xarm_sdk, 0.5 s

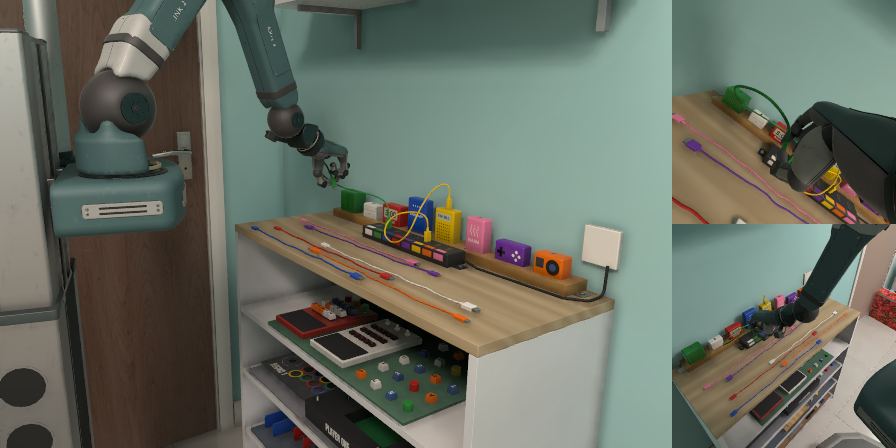R 515 276 138, 20 26 -94, 91 31 28, 2, tips 17 34 106, 18 57 108, 6 45 63. Base. Camera 89 -1000 376, 31 92 -24, 95 -32 1
arm.set_servo_cartesian([515.2, 276.2, 138.4, 163.5, -9.8, 111.7])
arm.set_gripper_position(17)
arm.move_thumb(17.2, 34.2, 106.2)
arm.move_index(18.5, 57.2, 108.4)
arm.move_middle(6.4, 45.0, 63.1)
base.move(0.0, 0.0, 0.0)

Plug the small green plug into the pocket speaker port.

arm.set_servo_cartesian([497.9, 398.0, 138.7, 158.6, -20.0, 117.8])
arm.set_gripper_position(0)
arm.move_thumb(18.8, 45.9, 100.2)
arm.move_index(20.3, 45.5, 101.4)
arm.move_middle(6.4, 45.0, 63.0)
